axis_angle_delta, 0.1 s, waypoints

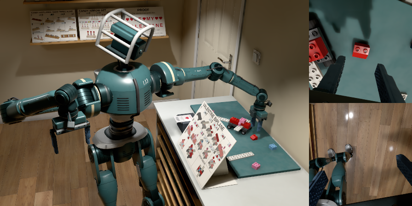R 331 -380 417, 0 0 -100, -2 -100 0, 110. L 252 746 97, 0 -1 -100, 97 -24 1, 48. Base. Camera 1366 -686 1136, -75 48 -46, 53 85 1

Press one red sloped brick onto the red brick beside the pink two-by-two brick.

right position: 0.0 0.1 0.0
left position: 0.1 0.0 -2.0; rotation: 0.14 -0.05 -0.99 1.4
base: 0.0 0.0 0.0
